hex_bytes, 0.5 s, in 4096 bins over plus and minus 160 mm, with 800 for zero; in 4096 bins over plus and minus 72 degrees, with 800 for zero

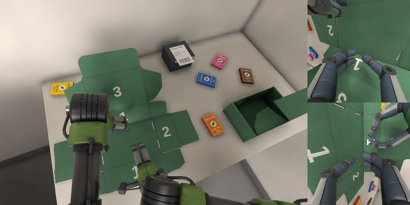R -13 562 110, -29 60 74, -22 -80 56, 16, tips 0 -17 146, 12 16 147, -12 16 147. L -86 569 195, 43 88 22, -86 47 -20, 13, tips 0 16 146, 12 -14 147, -12 -15 147. Base. Camera 636, 6 88 47, 100 -6 0

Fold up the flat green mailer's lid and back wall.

8A479B7E4800800800DDC8008008008008008008008008008CD8CFA1D7FC7F47E2E64800800800800800800800800800800800800
